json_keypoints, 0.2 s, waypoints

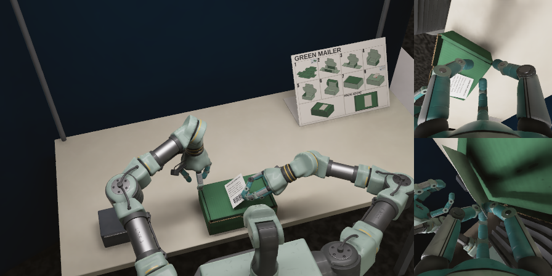R 459 -107 131, 11 86 -51, -89 -14 -43, 0, tips 0 -5 147, 6 5 147, -5 3 145. L 541 40 168, 0 0 -100, 51 86 0, 40, tips 0 28 147, 24 -14 146, -25 -14 146. Base. Camera -491 229 1409, 69 -16 -70, -26 -96 -4
{"right": {"points": [446.5, -209.5, 192.2, 468.3, -105.4, 135.8, 450.5, -108.2, 127.2], "thumb": [0.0, -5.1, 146.6], "index": [6.2, 4.6, 147.0], "middle": [-5.4, 3.1, 145.2]}, "left": {"points": [540.9, 39.6, 288.1, 556.8, 65.5, 168.2, 526.0, 13.5, 168.1], "thumb": [0.0, 28.3, 146.6], "index": [24.1, -14.1, 146.4], "middle": [-24.5, -14.3, 146.3]}, "base": [0.0, 0.0, 0.000]}

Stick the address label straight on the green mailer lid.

{"right": {"points": [446.3, -218.4, 182.5, 477.0, -115.6, 125.0, 440.7, -122.4, 107.9], "thumb": [0.0, 15.1, 133.5], "index": [-19.0, -10.6, 126.9], "middle": [15.9, -9.0, 128.1]}, "left": {"points": [541.1, 39.7, 288.0, 556.9, 65.6, 168.0, 526.1, 13.6, 167.9], "thumb": [0.0, 28.3, 146.9], "index": [24.4, -14.6, 147.0], "middle": [-24.6, -13.6, 146.9]}, "base": [-0.1, 0.1, 0.000]}
